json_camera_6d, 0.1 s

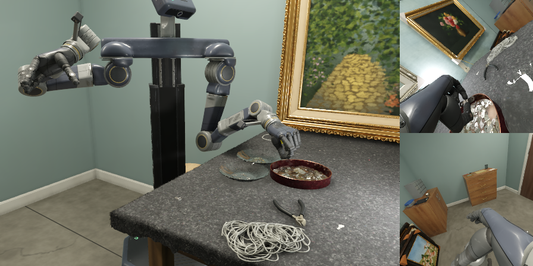R -393 -136 774, 34 79 -51, -90 11 -43, 96, tips 15 -12 123, 21 106 124, 4 106 125, -13 107 122, -28 104 102. L 291 88 950, 29 94 -18, -14 22 96, 1, tips 17 -34 107, 19 -56 107, 6 -44 65, -10 -42 58, -22 -41 53. Camera 392, 0 -97 -24
{"right": {"position": [-0.393, -0.136, 0.774], "rotation": [0.284, -0.603, -0.746, -0.897, 0.108, -0.430], "gripper": 0.096, "thumb": [0.015, -0.012, 0.123], "index": [0.021, 0.106, 0.124], "middle": [0.004, 0.106, 0.125], "ring": [-0.013, 0.107, 0.122], "little": [-0.028, 0.104, 0.102]}, "left": {"position": [0.291, 0.088, 0.950], "rotation": [-0.945, 0.259, -0.199, -0.142, 0.224, 0.964], "gripper": 0.001, "thumb": [0.017, -0.034, 0.107], "index": [0.019, -0.056, 0.107], "middle": [0.006, -0.044, 0.065], "ring": [-0.010, -0.042, 0.058], "little": [-0.022, -0.041, 0.053]}}

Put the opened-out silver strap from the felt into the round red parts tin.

{"right": {"position": [-0.393, -0.136, 0.774], "rotation": [0.284, -0.603, -0.745, -0.897, 0.107, -0.429], "gripper": 0.096, "thumb": [0.015, -0.012, 0.123], "index": [0.021, 0.106, 0.124], "middle": [0.004, 0.106, 0.125], "ring": [-0.013, 0.107, 0.122], "little": [-0.028, 0.104, 0.102]}, "left": {"position": [0.315, 0.103, 0.969], "rotation": [-0.933, 0.351, -0.076, -0.036, 0.121, 0.992], "gripper": 0.000, "thumb": [0.018, -0.039, 0.105], "index": [0.019, -0.052, 0.106], "middle": [0.006, -0.044, 0.065], "ring": [-0.010, -0.042, 0.057], "little": [-0.021, -0.041, 0.053]}}
